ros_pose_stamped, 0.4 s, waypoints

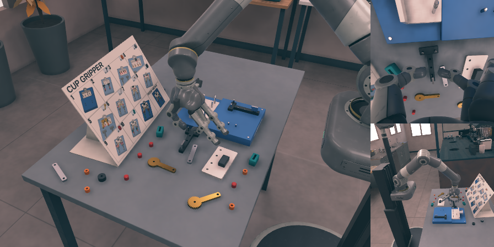R 577 31 51, -9 1 -100, -99 12 9, 23, tips 0 -24 158, 30 125 157, 0 22 160, -30 123 158. Base. Camera 228 822 750, 33 -72 -61, -91 -42 0
pose: {position: {x: 0.5772, y: 0.0310, z: 0.0510}, orientation: {x: 0.661, y: -0.749, z: -0.035, w: 0.029}}
gripper: {position: 0.0232}
thumb: {thumb_x: 0.0000, thumb_y: -0.0242, thumb_z: 0.1575}
index: {index_x: 0.0303, index_y: 0.1246, index_z: 0.1569}
middle: {middle_x: 0.0000, middle_y: 0.0222, middle_z: 0.1600}
ring: {ring_x: -0.0303, ring_y: 0.1232, ring_z: 0.1584}
base: {forward: 0.0000, left: 0.0000, turn_left: 0.000}

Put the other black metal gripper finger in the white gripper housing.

pose: {position: {x: 0.5759, y: 0.0312, z: 0.0075}, orientation: {x: 0.681, y: -0.731, z: -0.034, w: 0.029}}
gripper: {position: 0.0228}
thumb: {thumb_x: 0.0000, thumb_y: -0.0247, thumb_z: 0.1576}
index: {index_x: 0.0303, index_y: 0.1247, index_z: 0.1568}
middle: {middle_x: 0.0000, middle_y: 0.0217, middle_z: 0.1601}
ring: {ring_x: -0.0303, ring_y: 0.1258, ring_z: 0.1558}
